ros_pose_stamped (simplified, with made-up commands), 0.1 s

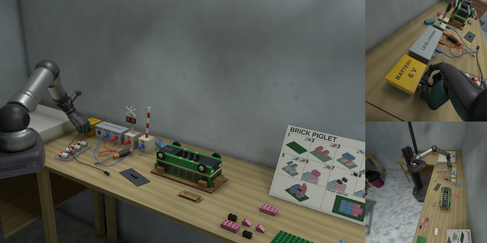R 418 541 30, 16 30 -94, 55 -82 -17, 1, tips 20 36 106, 23 59 110, 7 45 62, -10 43 56, -22 42 51. Base. Camera 28 -1599 943, 38 85 -37, 91 -41 0
pose: {position: {x: 0.4185, y: 0.5409, z: 0.0304}, orientation: {x: -0.946, y: -0.275, z: -0.120, w: 0.126}}
gripper: {position: 0.0013}
thumb: {thumb_x: 0.0199, thumb_y: 0.0358, thumb_z: 0.1056}
index: {index_x: 0.0232, index_y: 0.0590, index_z: 0.1097}
middle: {middle_x: 0.0067, middle_y: 0.0452, middle_z: 0.0624}
ring: {ring_x: -0.0098, ring_y: 0.0429, ring_z: 0.0558}
little: {little_x: -0.0217, little_y: 0.0416, little_z: 0.0508}
base: {forward: 0.0000, left: 0.0000, turn_left: 0.000}

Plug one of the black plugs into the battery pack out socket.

pose: {position: {x: 0.4182, y: 0.5452, z: 0.0327}, orientation: {x: -0.944, y: -0.278, z: -0.122, w: 0.128}}
gripper: {position: 0.0057}
thumb: {thumb_x: 0.0189, thumb_y: 0.0318, thumb_z: 0.1056}
index: {index_x: 0.0182, index_y: 0.0620, index_z: 0.1087}
ring: {ring_x: -0.0099, ring_y: 0.0429, ring_z: 0.0555}
little: {little_x: -0.0213, little_y: 0.0416, little_z: 0.0511}
base: {forward: -0.0001, left: -0.0001, turn_left: 0.000}
